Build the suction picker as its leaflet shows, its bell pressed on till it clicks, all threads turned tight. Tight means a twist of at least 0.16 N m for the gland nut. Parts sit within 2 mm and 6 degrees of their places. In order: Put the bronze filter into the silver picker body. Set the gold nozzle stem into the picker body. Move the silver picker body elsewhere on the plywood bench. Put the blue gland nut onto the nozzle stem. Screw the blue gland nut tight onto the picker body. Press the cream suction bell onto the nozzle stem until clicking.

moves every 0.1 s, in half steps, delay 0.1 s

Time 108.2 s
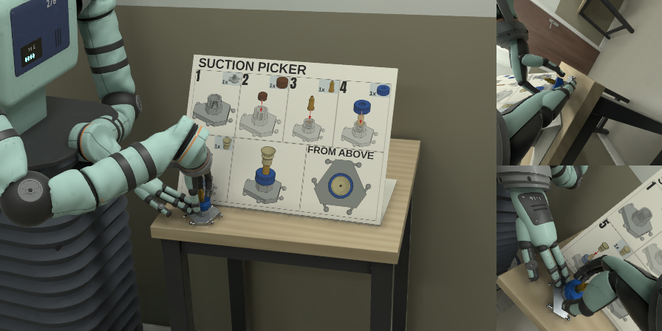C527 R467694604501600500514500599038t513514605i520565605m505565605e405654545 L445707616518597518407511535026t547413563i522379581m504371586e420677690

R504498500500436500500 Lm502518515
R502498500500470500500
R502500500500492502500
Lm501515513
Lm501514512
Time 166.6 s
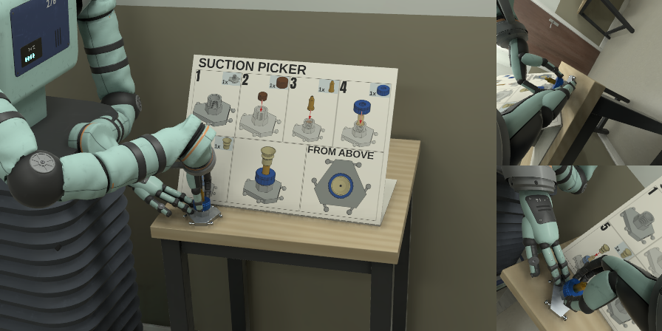C527 R468693604501600499503501600027t513520605i520560605m505560605e413642538 L445707616518597518407511535026t547413563i522379581m503371586e420677690

R502500500500398502500t500512497i499493499m500495499
R502498502500436502500t500504499i500498499m500498499 Lm504514513
Rt500499500i500501500m500501500 Lm504515513
R500500500498496500500t500499500i500502500m500502500
Rt500499500i500502500m500503500 Lm504514513
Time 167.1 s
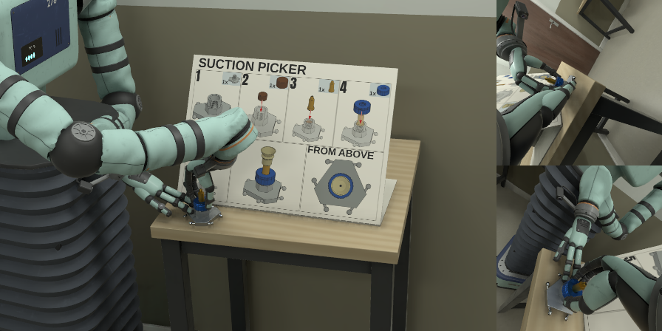C527 R468693604500600501439499579029t513518605i520560605m505559605e425638551 L445707616519597518407511535025t547413563i522379581m504371586e420677690

R502500498500500500500t500499500i500503500m500503500
Rt500495500i500505500m500505500
Ri500504500
Rt500497500
hold
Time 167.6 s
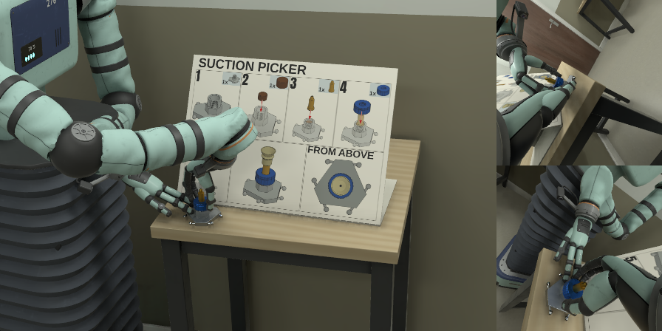C527 R468693604500600500438500579039t513513605i520565605m505565605e425638551 L445707616518597518407511535026t547413563i522379581m504371586e420677690

hold
hold
R502500500500546500500
R502500500500592500500
R500500498500606500500
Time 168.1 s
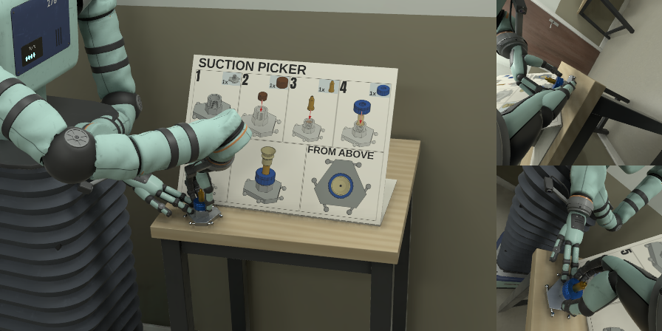C527 R468693604500600499460501591039t513513605i520564605m505566605e422639548 L445707616518597518407511535026t547413563i523379581m504371586e420677690

R500500500500608500500i501502500
R500498500502608500500i500501500
R500498502502608498500e440530472
R500500502502608498500
R502498502502600498500i500499500
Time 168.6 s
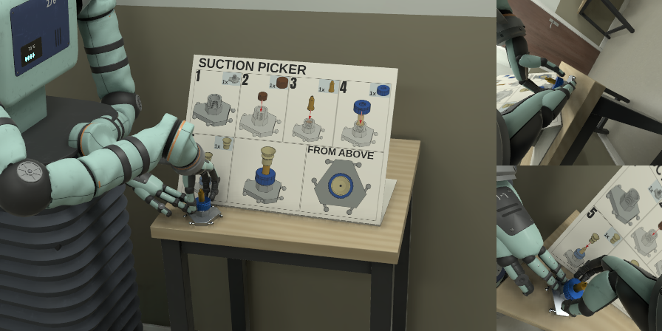C527 R468694604499600499558501582040t513513605i520566605m505566605e406645534 L445707616518597518407511535026t547413563i522379581m504371586e420677690

R504498502502562498500 Lm504514512
R504498500500522498500
hold
Rt500503500i500497500m501498500
Rt500505500i500492500m501492500 Lm504514513
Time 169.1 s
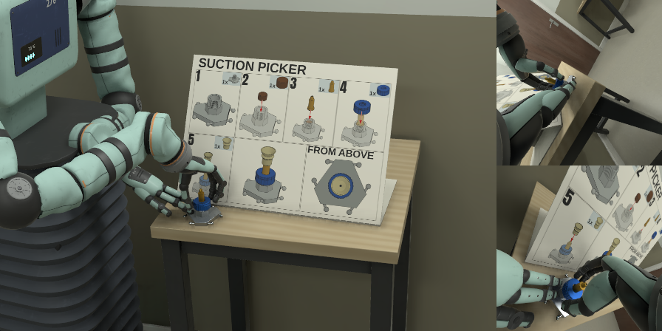C527 R468693604500600500584500554040t513513605i520565605m505566605e400652537 L445707616518597518407511535025t547413563i522379581m504371586e420677690

Rt500505500i500495500m500490500
Rt500505500i500495500m500495500
R502500500t500505500i500500499m500501500
Rt500502499i500498499m500498499
Rt500508498i499495499m500494498
Rt500511497i499493499m500492498
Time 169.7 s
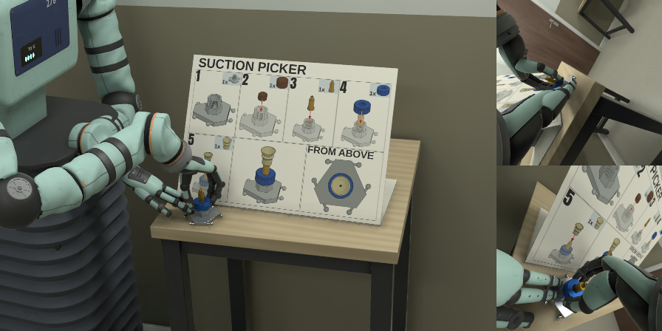C527 R468693604500600500584500554030t513518605i520560605m505560605e400652537 L445707616518597518407511535026t547413563i522379581m504371586e420677690

R502500500500494500500
R502500500500454500500e517474483
R502500500500412502500t501510498
R502500498500396502500t501512498i500494499m500493498e551446489
R504498498502392500500t502514497i499493499m500492498
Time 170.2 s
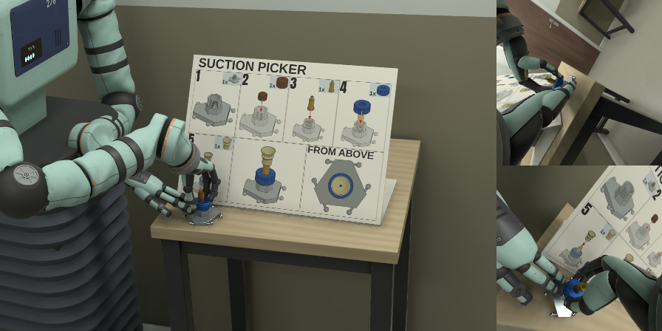C527 R468693604500600499552501585027t513519604i520559605m506559605e404646534 L445707616518597518407511535026t547413563i522379581m504371586e420677690

R504498500502392502500t501515496i499492498m499491497
R502500500500392502500
R502500500500392502500
R502498500500400502500t500512498i500494499m500494499
R502498500500438500500t500504500i500498500m500498500
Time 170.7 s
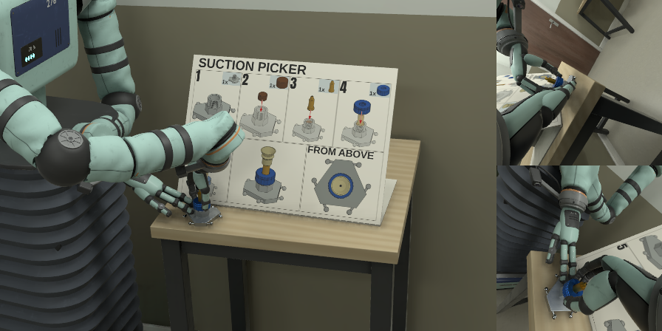C527 R468693604500600500454500589027t513519604i520559605m504558605e421638544 L445707616518597518407511535026t547413563i522379581m504371586e420677690

R502498500500478500500t500499500i500501500m500501500
Ri500502500m500502500
Rt500499500i500502500m500502500
Rt500498500i500503500m500503500
Rt500496500i500504500m501505500
Ri500504500
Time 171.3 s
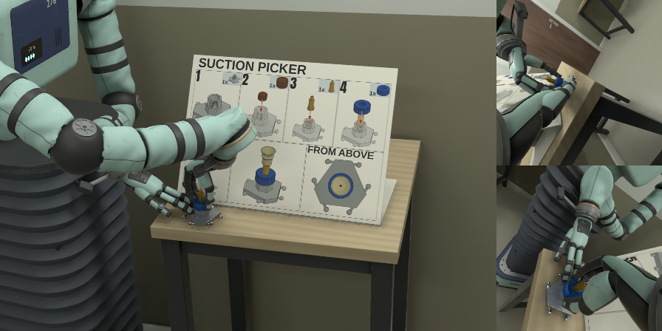C527 R468693604500600500438500579032t514516605i520562605m504561605e426636550 L445707616518597518407511535026t547413563i522379581m504371586e420677690

Rt499497500
Rt499499500
Rm500501500
Li505529520
Ri500501500
hold
hold
Ri500501500
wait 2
R502500498t500502500i500499500m500499500
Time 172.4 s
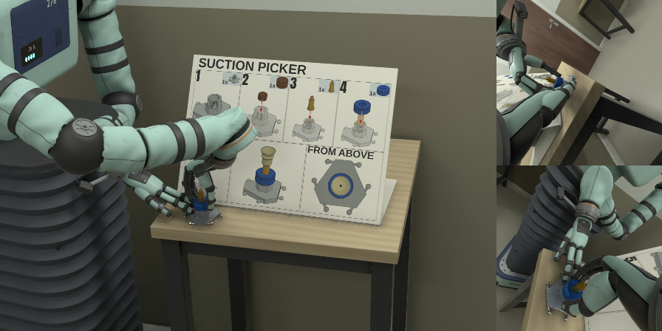C527 R468693604500600500438500579040t513513605i520565605m505566605e426636550 L445707616518597518407511535026t547413563i523379581m504371586e420677690

R502502498t500508499i500497500m500496499
Rt500505500i500495500m500495500
Rt500506500i500491500m500490500
Rt500498500i500495500m500496500
Rt500499500i501500500m500499500
Rt501509498i499498499m500498498
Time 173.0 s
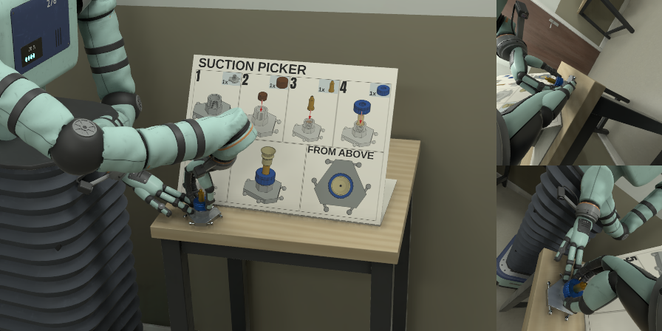C527 R468693604500600500438500579029t513517605i520559606m505559606e425636550 L445707616518597518407511535026t547413563i523379581m504371586e420677690

Rt501518496i499493498m500493497
Rt502522494i498490497m500490496
R500498500500504500500i499490498
R500498500500530500500i499489498m499489497 Li504529520
R502498500500558500500t502520494m499490497
R500498498500570500500
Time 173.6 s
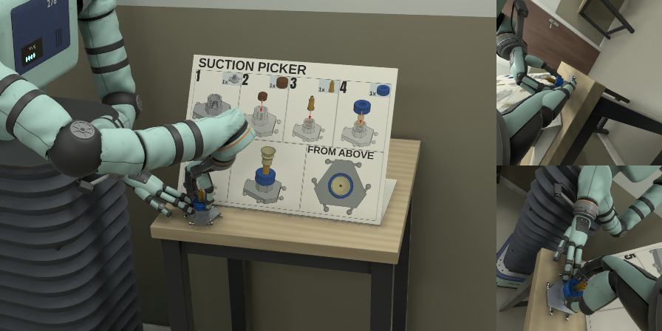C527 R468694604500600500447500585027t512519604i520559605m506559604e424637547 L445707616518597518407511535026t547413563i523379581m504371585e420677690

R500500498502572500500
R502500500502572500500
R502498500502568500500
R502498500502542500500
hold
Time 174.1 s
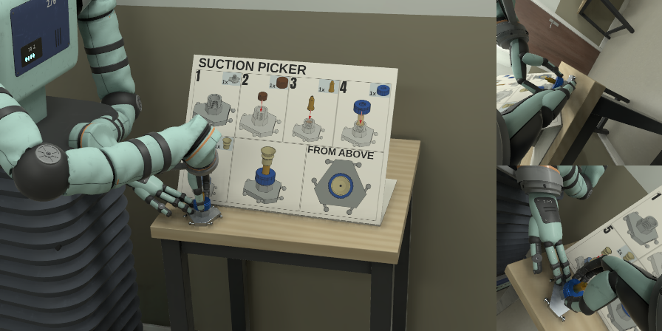C527 R468694604500600500512500599026t512520604i520559605m505559605e412640536 L445707616518597518407511535026t547413563i522379581m504371585e420677690

Lm503515513
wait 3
Rt502510498i499495499m500495499
Rt500501500i500500501m500499500
Rt500499500i500501500m500501500
Rt500499500i500501500m500502500
Rt500498499i500502499m500502499
Rt500498500i500503500m500503500 Lm503514513
Rt500496500i500505500m500504500
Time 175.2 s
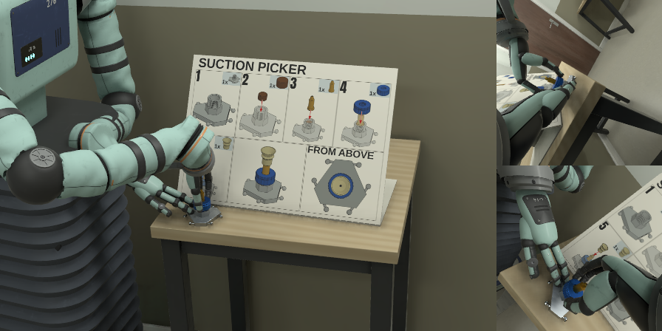C527 R468693604501600501517499599031t512517604i521561606m505561605e411640535 L445707616518597518407511535025t547413563i522379581m504371586e420677690

hold
Rt501498500
Ri499500500
hold
hold
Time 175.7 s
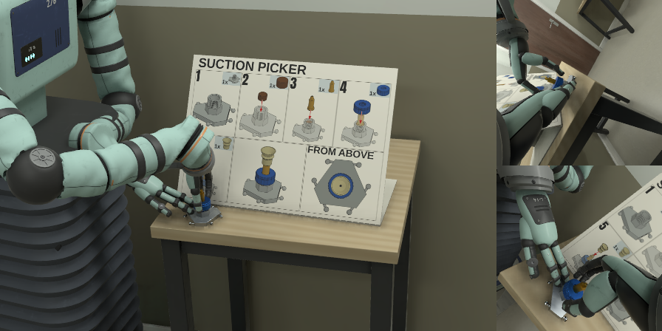C527 R468693604500600501517499599038t513514604i520565606m505565605e411640535 L445707616518597518407511535026t547413563i522379581m504371585e420677690

hold
hold
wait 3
Lm503515513
hold
hold
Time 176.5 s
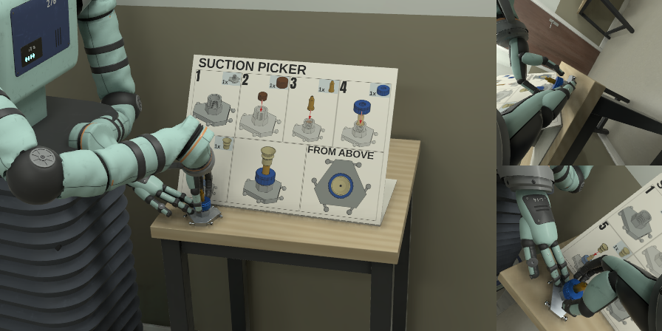C527 R468693604500600501517499599038t513514604i520565606m505565605e411640535 L445707616518597518407511535026t547413563i522379581m504371586e420677690

Ri500499499
Rt500505500i500497500m500498500
Rt500502500i500497500m500497500
Rt500507500i500496500m500492500
Rt500504500i500495500m500495500
Ri500495500m500495500 Lm503514513
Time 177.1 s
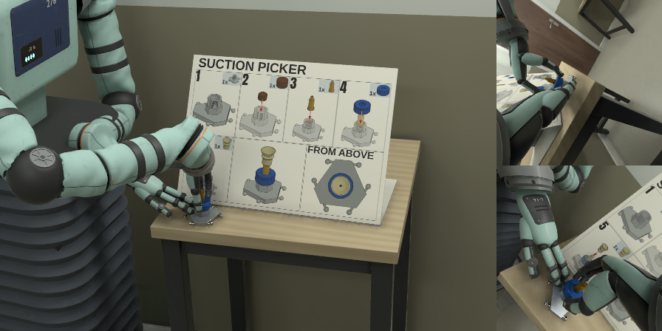C527 R468693604500600501517499599030t513518604i520561605m505561605e411640535 L445707616518597518407511535025t547413563i522379581m504371586e420677690

Rt500501500i500499500m500499500
Rt501509498i500496499m500495498
Rt501518496i499492498m500492497
Rt502522494i499490497m500490496
R502500498500506500500t502520494 Li505529520
R502500500500532500500t502521494i499489497m500488496
R502500500500556502500
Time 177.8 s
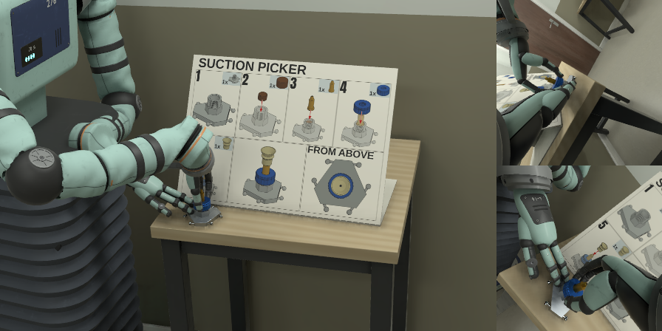C527 R468694604501600500523499597026t513520604i520559605m505559605e411640535 L445707616518597518407511535026t547413563i523379581m504371586e420677690

R500500498500564502500e469518488
R500500500500566500500
R502500500500566500500
R502498500500560500500
R502498498500536498500t504521493
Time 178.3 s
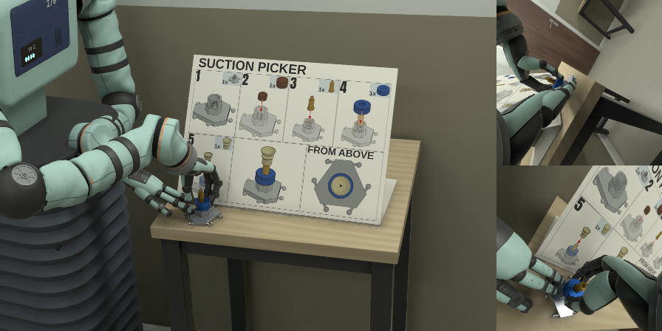C527 R468693604500600500574500567026t512520604i521559605m506559605e403646533 L445707616518597518407511535026t547413563i523379581m504371585e420677690

Lm503515513
hold
hold
hold
hold
Rt503516496i498492498m499491497
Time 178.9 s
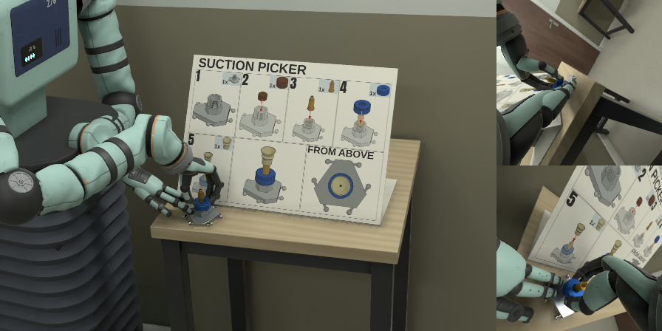C527 R468693604501600500581499559026t513520604i521559605m506559605e401649534 L445707616518597518407511535026t547413563i523379581m504371586e420677690

Rt501506499i499497499m500497499
Rt500499500i500501500m500501500
hold
Rt500498500i500502500m500502500
Rt500498500i500502500m500502500
Rt500495500i500505500m500505500
Rt500496500i500504500m500504500
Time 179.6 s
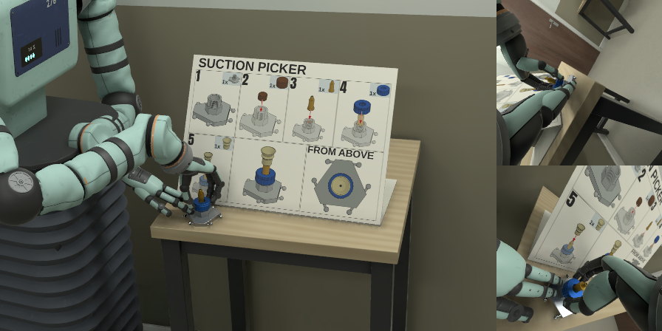C527 R468693604501600500581499559032t513517604i520562605m506561605e401649534 L445707616518597518407511535026t547413563i523379581m504371586e420677690

Ri500502500
hold
hold
Li504529520
hold
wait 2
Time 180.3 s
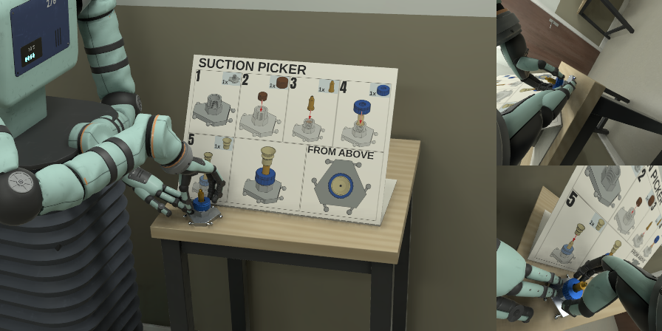C527 R468693604501600500581499559039t513513604i520565605m506565605e401649534 L445707616518597518407511535025t547413563i522379581m504371586e420677690

R502500502e489524515 Lm503514513
Re468556540
Re456572559
Re456572573
Re457568586
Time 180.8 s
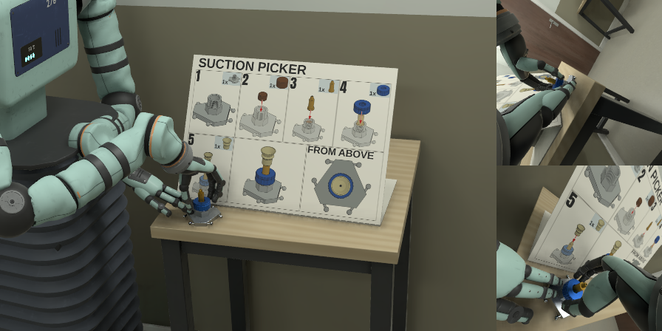C527 R468693604501600501581499559039t513513604i520565605m506565605e395658542 L445707616518597518407511535026t547413563i522379581m504371585e420677690

Re462560596
R504500500e466550606
Re476534593
R502502500
hold
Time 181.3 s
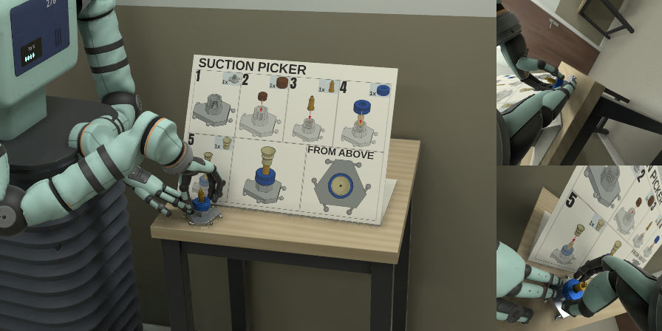C527 R468693604501600501581499559039t513513604i520565605m506565605e386673567 L445707616518597518407511535026t547413563i523379581m504371585e420677690

hold
R502500500498460502500e531476446
R502500500498418502500
R504498496500404502500 Lm503515514
R504498498502402500500e570456470
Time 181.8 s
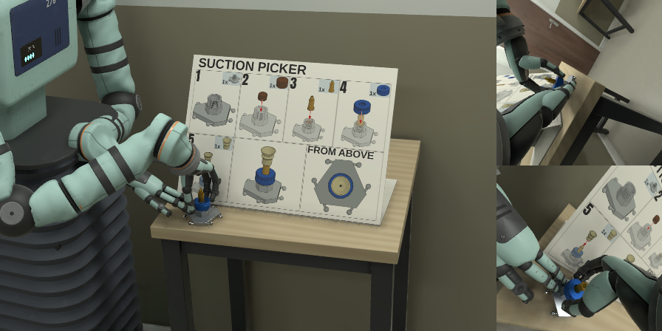C527 R468694604500600499551501586039t513513604i520565605m506565605e391669559 L445707616518597518407511535026t547413563i522379581m504371586e420677690

R504498498502402502500 Li505529520
R504498500502410502500 Lm503514513
R504496500502444502500
hold
R502498498
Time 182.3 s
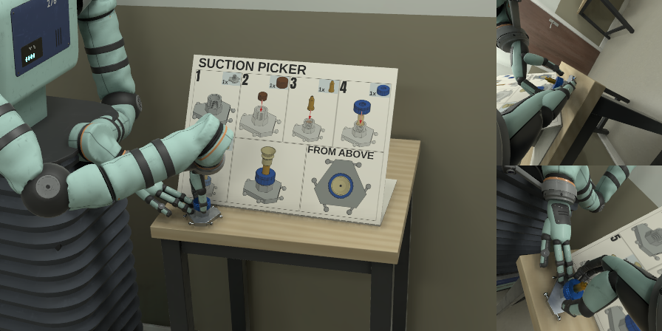C527 R468693604500600500482500598039t513513604i520565605m506565605e409657555 L445707616518597518407511535026t547413563i522379581m504371586e420677690

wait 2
R502500500500500500500
hold
Lm503514512
hold
Lm503513512
Lm503514512
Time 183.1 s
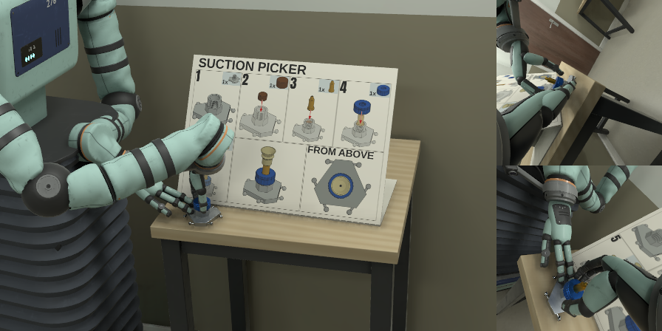C527 R468693604500600500482500598039t513513604i520565605m506565605e409657555 L445707616518597518407511535026t547413563i522379581m504371586e420677690

hold
Rt500501500
Rt500506500i499498500m500497499
Rt500503500m500497500 Lm503514513
Rt500508500i500492500m500492500 Lm503515513
Rt500504500i500495500m500496500
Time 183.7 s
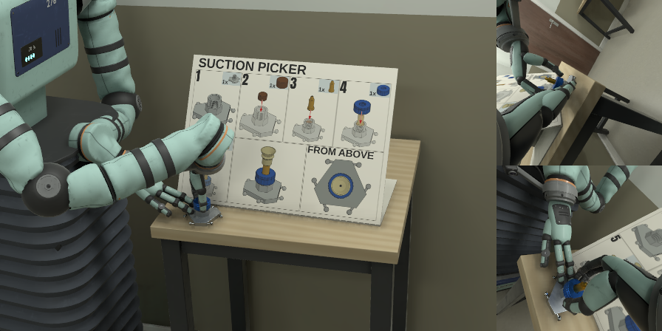C527 R468693604500600500482500598033t513517604i520563605m506563605e409657555 L445707616518597518407511535026t547413563i522379581m503371585e420677690

Ri500495500m500495500 Lm504514513
Rt500504499i500499499m500498499 Lm504515513
Rt501512497i499495499m500494498
Rt502520494i499491497m499490496 Lm503514513
Rt502521494i499490498
R502498500500504500500i499489497m499489496
R502498500500522500500i499490498e480516503
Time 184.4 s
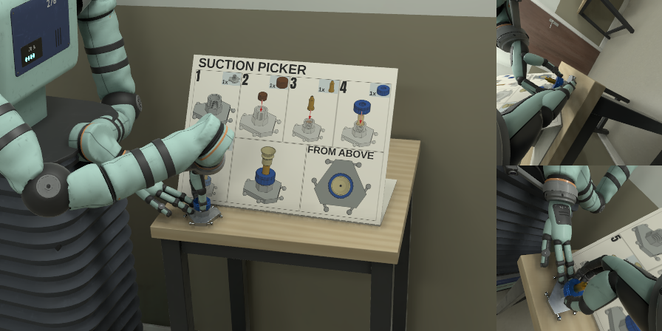C527 R468694604500600500482500598026t513520604i520559605m505560605e409657555 L445707616518597518407511535026t547413563i522379581m504371585e420677690

R502498500500540500500m500489497
R502498500500548500500i498490498
R502500500500548500500
R502500500500548500500
R502498498502544500500
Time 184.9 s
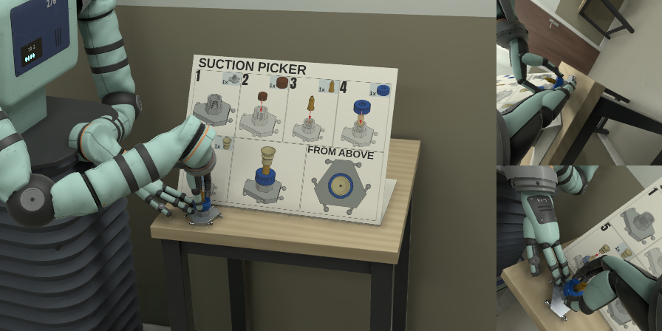C527 R468694604500600500517500598026t513520604i520559605m505559605e401662554 L445707616518597518407511535026t547413563i522379581m504371585e420677690

R502498498502524500500
R502500498500506500500
hold
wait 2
Rt501514496i499493498m500493497
Rt500504499i500498499m500498499
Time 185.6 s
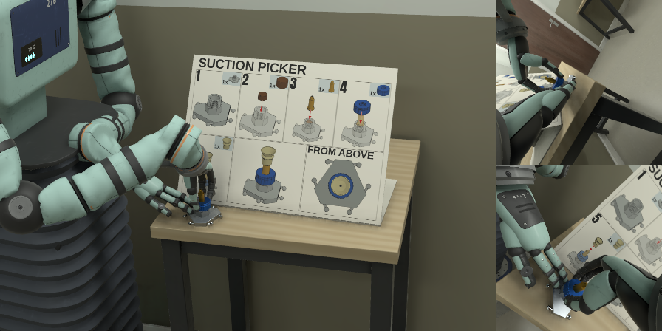C527 R468694604500600500537500593026t513520604i520559605m505559605e397665555 L445707616518597518407511535026t547413563i522379581m504371585e420677690

Rt500499500i500501500m500501500
Rt500499500i500501500m500501500
Rt500498500i500502500m500502500
Rt500498500i500502500m500502500 Lm504515514
Rt500495500i500505500m500504500
Rt499496500
Ri500502500 Lm503515513
Lm503514513
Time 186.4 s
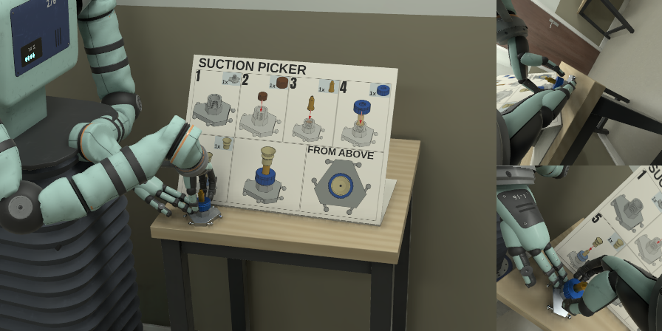C527 R468693604500600500537500593038t513514604i520566605m505565605e397665555 L445707616518597518407511535026t547413563i522379581m504371586e420677690

Rm501500500
Lm503515513
Lm503515513
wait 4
Rt500502500i500498500m500498500
Rt500505500m500497499
Rt500502500m500498500
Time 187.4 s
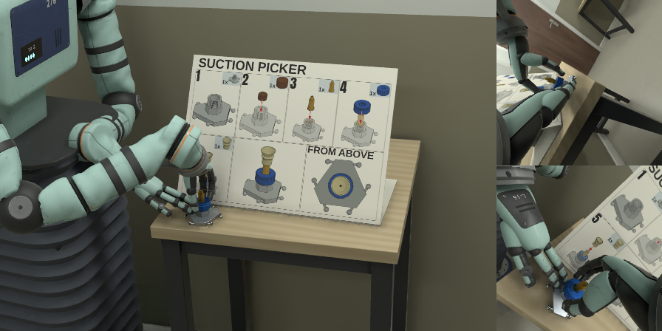C527 R468693604500600500537500593037t513514604i520564605m506565605e397665555 L445707616518597518407511535026t547413563i522379581m504371586e420677690

Rt500504500i500495500m500495500
Rt500504500
Ri500495500m500495500
Rt500504500i500501500m500501500
Rt500504499i499497499m500497499
Rt501512497i499493498m499493497
Rt502519494i498489497m499488496
R502498500500504500500t502520494i499489497
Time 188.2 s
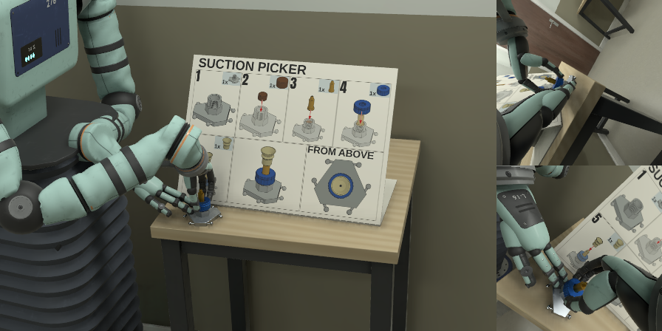C527 R468693604500600500537500593028t513520604i520561605m506561605e397665555 L445707616518597518407511535026t547413563i522379581m504371586e420677690

R502498500500522500500i498489498m500489497e483512511
R504498500500540500500
R502498500500546500500
R502500500500548500500
R502500500500548500500
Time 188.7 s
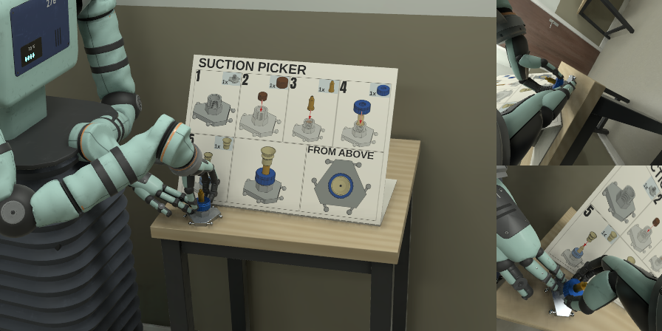C527 R468693604500600500559500581026t513520604i520560605m505560605e392668557 L445707616518597518407511535026t547413563i522379581m504371586e420677690

R502498500500544500500e474520532
R502498500500528500500
hold
Li505530520
hold
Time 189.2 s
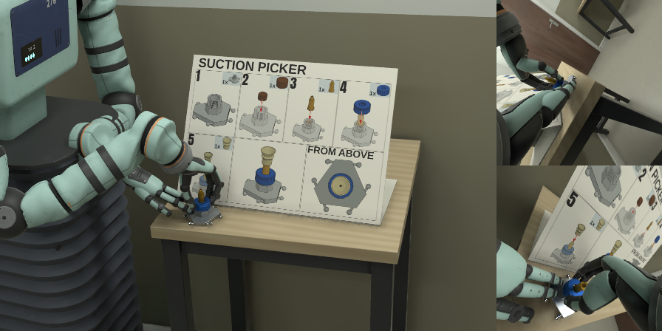C527 R468693604501600500581499559026t513520604i520559605m505559605e386672563 L445707616518597518407511535026t547413563i522379581m504371586e420677690

hold
Rt500510498i499495499m500495499
Rt499500500i500499500m500499500 Li505529520m503514513
Rt500499500i500501500m500501500
R504500498t500499500i500502500m500502500
Rt500498500i500502500m500502500
Rt500498500i500503500m500503500
Rt500495500i500504500m500504500
R502500500t500496500i500503500
hold
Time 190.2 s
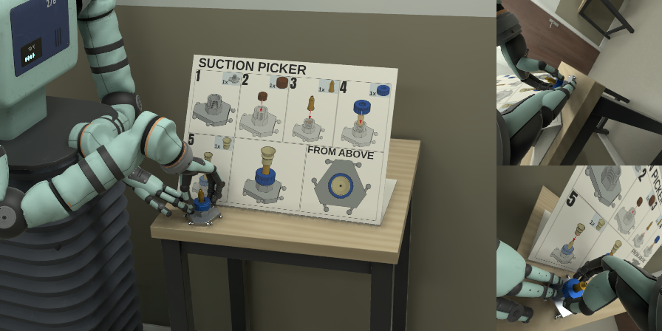C527 R468693604501600500581499559034t513516604i520564606m505564606e386672563 L445707616518597518407511535026t547413563i522379581m504371586e420677690

hold
hold
hold
hold
hold
R502500500500460502500
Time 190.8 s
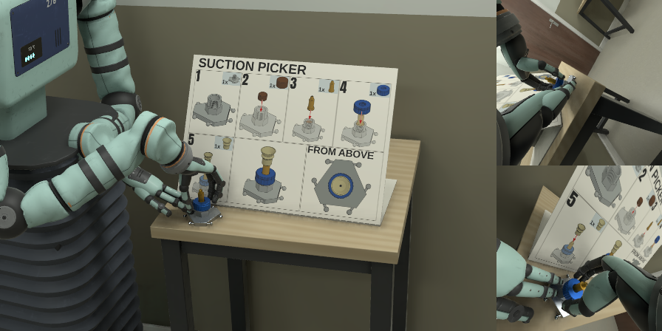C527 R468693604501600500581499559039t513513604i520565605m505566606e386672563 L445707616518597518407511535026t547413563i522379581m504371586e420677690

R502500500500422502500e549468453
R504500498500410500500
R504500498500408500500e564458474
R504498498502408502500
R502496498502416502500
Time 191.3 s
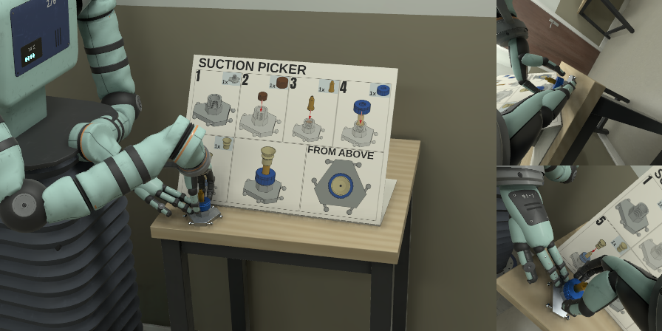C527 R468694604501600500520500598039t513513604i520565605m505566606e398664554 L445707616518597518407511535026t547413563i523379581m504371586e420677690

R502498498500448502500
hold
hold
R502498500502500500500
hold
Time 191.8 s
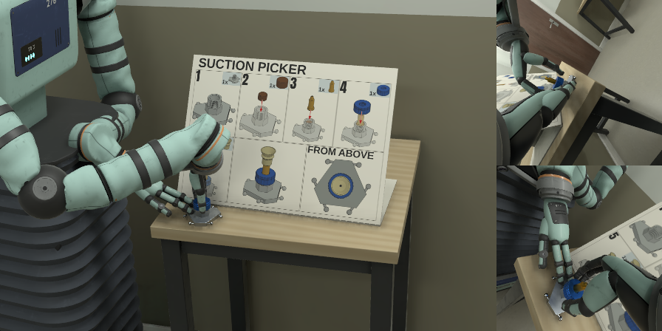C527 R468693604500600500489500599039t513513604i520565605m505566606e408658554 L445707616518597518407511535026t547413563i523379581m504371586e420677690

hold
hold
Rt500501500i500499500m500499500
Rt500506500i500497500m500497499
Rt500503500
Rt500505500i500495500m500494500
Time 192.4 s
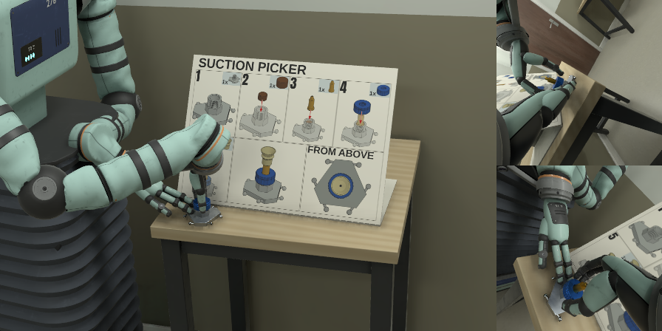C527 R468693604500600501489499599037t513515604i520564606m505565606e408658554 L445707616518597518407511535026t547413563i523379581m504371586e420677690

Rt500504500i500494500
Rt500504500i500494500m500495500
Rt500501500i500499500m500499500
Rt501509498i499496499m500496498
Rt501517496i499492498m500492497
Rt502522493i498489497m500490496
R502500500500502500500
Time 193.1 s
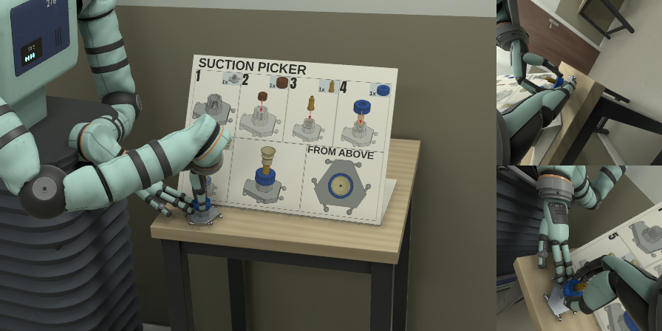C527 R468693604500600501489499599027t513520604i520559606m505560605e408658554 L445707616518597518407511535026t547413563i523379581m504371586e420677690

R502500500500520500500t502522493i498488497m500488496
R502500500500538500500t502521494e470522500
R502498500500544500500 Lm503515512
R502498500500544500500
R502500498500544500500
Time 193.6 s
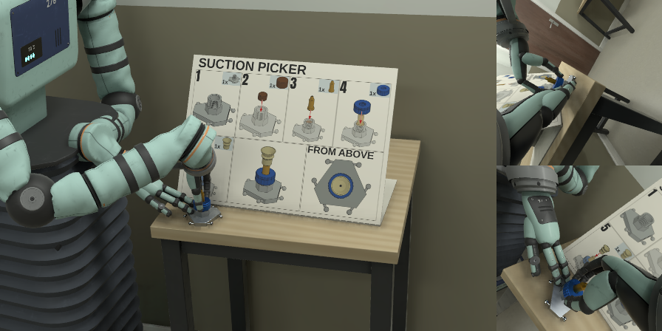C527 R468693604500600500517500599026t513520604i520558605m506559605e402661554 L445707616518597518407511535025t547413563i523379581m504371586e420677690

R502500498500542500500
R502500500500526500500 Lm503514512
Re494506508 Li505529520m503513512
hold
hold
